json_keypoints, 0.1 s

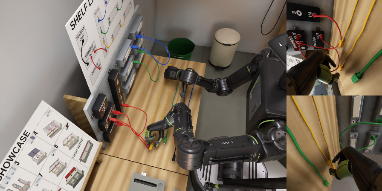R 500 -238 34, 2 -71 -70, 100 3 -1, 10, tips 15 29 125, 15 64 126, 6 44 74, -10 40 66, -22 39 60. L 502 223 36, 3 72 -69, -100 3 -1, 10, tips 15 -29 124, 15 -64 125, 6 -44 75, -10 -40 66, -22 -39 59. Base. Camera 365 675 1066, 20 -56 -80, -96 -28 -5
{"right": {"points": [497.6, -153.3, 118.2, 484.7, -238.9, 33.8, 514.5, -238.0, 33.6], "thumb": [14.8, 29.1, 124.8], "index": [15.3, 64.3, 125.7], "middle": [6.3, 43.7, 74.3], "ring": [-10.0, 40.2, 66.0], "little": [-21.5, 39.2, 59.8]}, "left": {"points": [498.8, 136.0, 119.5, 487.4, 222.9, 36.2, 517.4, 222.1, 36.6], "thumb": [14.7, -28.8, 124.2], "index": [15.2, -64.0, 125.1], "middle": [6.2, -43.6, 74.5], "ring": [-10.0, -40.3, 66.2], "little": [-21.8, -39.3, 59.3]}, "base": [0.0, 0.0, 0.000]}

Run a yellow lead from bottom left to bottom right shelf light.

{"right": {"points": [497.2, -153.1, 118.1, 484.5, -238.6, 33.6, 514.5, -237.7, 33.4], "thumb": [15.5, 28.4, 124.8], "index": [15.2, 64.7, 125.7], "middle": [6.3, 43.9, 73.9], "ring": [-10.1, 39.9, 66.4], "little": [-21.3, 39.2, 59.9]}, "left": {"points": [498.5, 136.1, 119.6, 487.2, 222.9, 36.2, 517.3, 222.0, 36.7], "thumb": [14.7, -28.7, 124.2], "index": [14.6, -64.4, 125.1], "middle": [6.0, -43.3, 74.0], "ring": [-10.0, -40.4, 65.7], "little": [-21.6, -39.3, 59.3]}}
